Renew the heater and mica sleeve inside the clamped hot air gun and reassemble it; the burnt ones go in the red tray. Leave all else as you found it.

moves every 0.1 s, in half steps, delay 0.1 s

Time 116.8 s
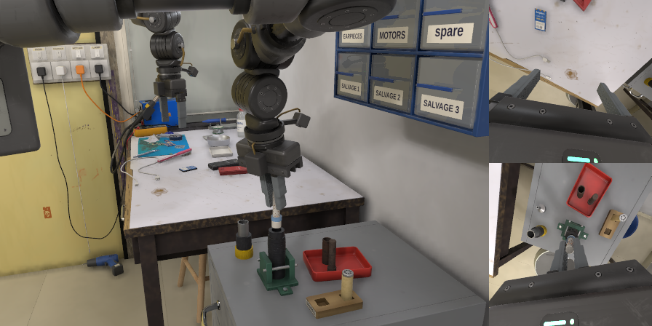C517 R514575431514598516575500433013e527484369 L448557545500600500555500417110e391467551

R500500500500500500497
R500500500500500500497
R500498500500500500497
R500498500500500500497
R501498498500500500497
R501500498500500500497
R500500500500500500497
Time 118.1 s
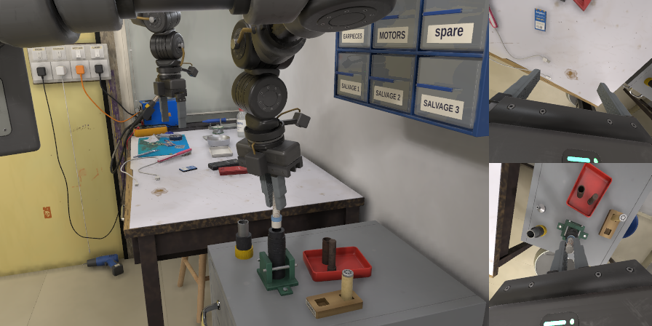C517 R514575431514598516575500433013e527484369 L448557545500600500555500417110e391467551

R501508498500500500497
R501510498500500500497
R500508500500500500497
R500506500500500500497
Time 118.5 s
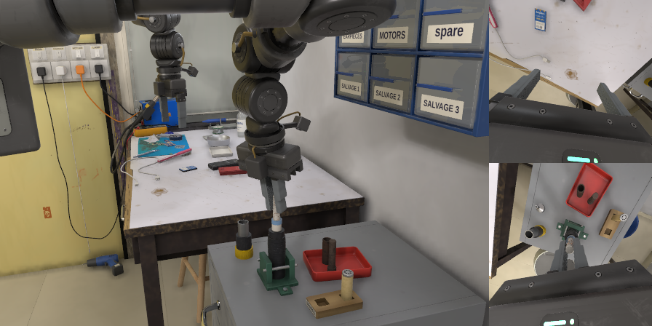C517 R514577431514598516575500433013e527485369 L448557545500600500555500417110e391467551

R500504500
hold
R501502498500500500497
R498502499500500500497
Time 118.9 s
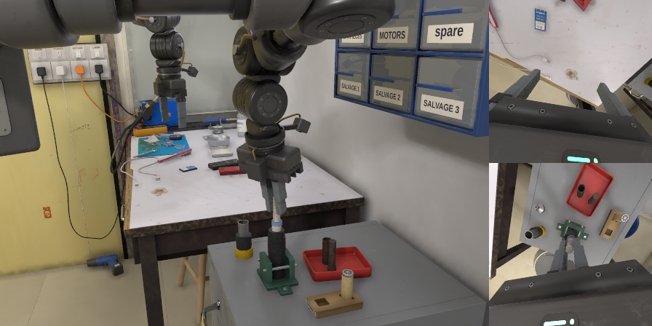C517 R514577431514598516575501434013e527486369 L448557545500600500555500417110e391467551

hold
hold
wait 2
R501502498
R501504498
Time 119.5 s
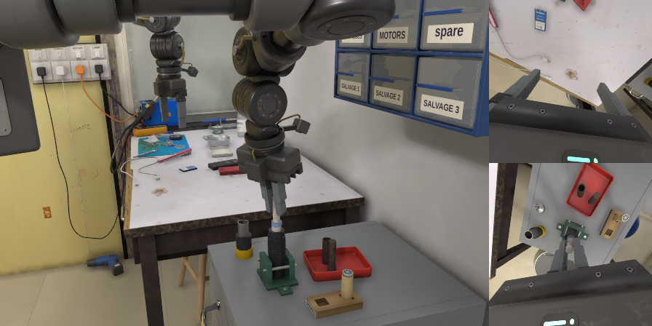C517 R514578431514598516575500433013e527486369 L448557545500600500555500417110e391467551

R501506498498500499500
R500506500
R498506499
hold
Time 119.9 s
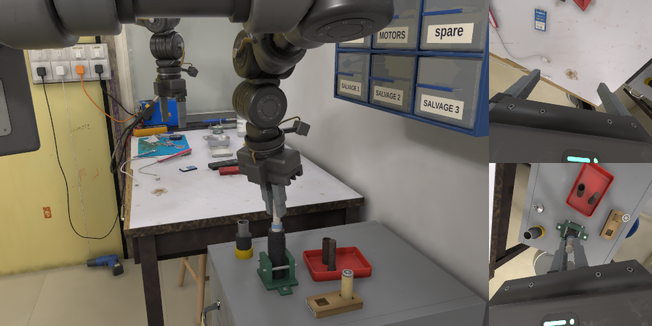C517 R514579431514598515575500433013e527487369 L448557545500600500555500417110e391467551

hold
R501500498
hold
hold
R501500498500500500515
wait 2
